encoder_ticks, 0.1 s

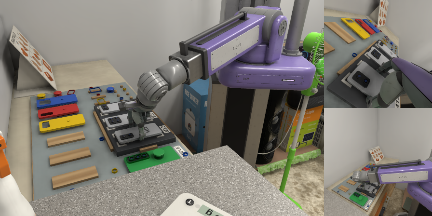R joints 43 79 39 -35 -91 111, 336 -412 51, 0 0 -100, -87 -50 0, 65, tips 15 6 122, 24 85 123, 6 86 123, -8 29 65, -17 31 57. Torso joints 696. Base. Camera 1094 -257 526, -89 -8 -45, -9 100 0
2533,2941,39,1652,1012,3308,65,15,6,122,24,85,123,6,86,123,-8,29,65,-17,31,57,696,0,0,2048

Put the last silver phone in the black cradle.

2535,2935,40,1652,1017,3311,50,16,24,121,23,74,122,6,76,121,-8,28,65,-16,31,58,696,0,0,2048
